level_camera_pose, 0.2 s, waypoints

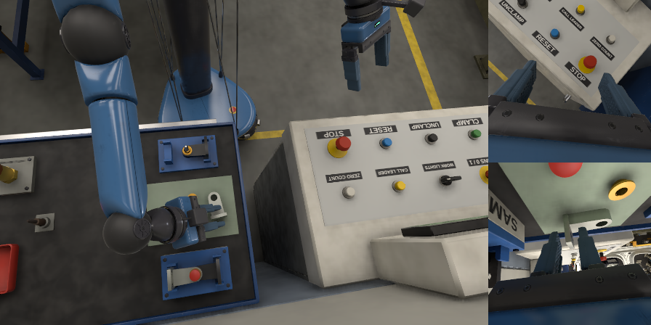R -2 632 54, 63 76 17, -26 0 97, 28. L 333 482 368, 44 76 -47, -73 0 -68, 94. Base. Camera 676, 10 95 29, 99 -10 0
R499658264563576517474500597028 L583621342544576453427500432094 B500500500

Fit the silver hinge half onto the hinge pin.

R499658264563575517473500596000
